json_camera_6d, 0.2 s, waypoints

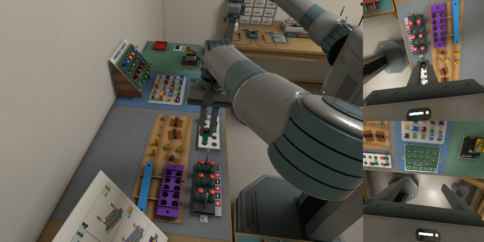R 211 -359 1013, -3 75 66, 18 -65 74, 128. L 78 33 711, -3 74 67, -99 -9 6, 17. Base. Camera 669, 3 -75 -67
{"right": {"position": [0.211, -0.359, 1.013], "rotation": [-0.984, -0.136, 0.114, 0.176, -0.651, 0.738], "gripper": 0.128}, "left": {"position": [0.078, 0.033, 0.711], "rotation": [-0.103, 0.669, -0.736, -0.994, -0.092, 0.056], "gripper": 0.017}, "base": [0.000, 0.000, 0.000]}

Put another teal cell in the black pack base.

{"right": {"position": [0.212, -0.359, 1.013], "rotation": [-0.984, -0.135, 0.114, 0.175, -0.652, 0.738], "gripper": 0.128}, "left": {"position": [0.070, 0.064, 0.646], "rotation": [-0.102, 0.664, -0.741, -0.994, -0.090, 0.057], "gripper": 0.008}, "base": [0.000, 0.000, 0.000]}
